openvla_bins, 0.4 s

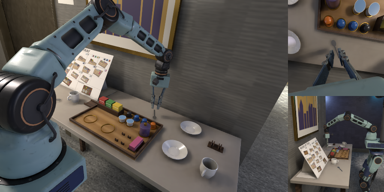R 66 50 890, -11 89 45, -99 -15 5, 19. Base. Camera 521, 10 -88 -46

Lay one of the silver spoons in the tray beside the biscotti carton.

129 143 146 129 119 124 35 128 128 128
